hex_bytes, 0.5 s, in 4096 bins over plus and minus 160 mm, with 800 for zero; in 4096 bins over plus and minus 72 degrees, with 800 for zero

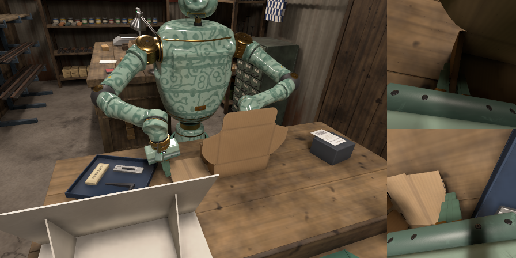R -83 560 690, 15 99 5, -94 15 -30, 0. L 276 553 798, 20 77 -61, -95 0 -31, 9. Base. Camera 583, 1 48 88, 100 -2 0

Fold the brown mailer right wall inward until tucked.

8036B86D5A058057FCFF9800800800800800800F16800800800
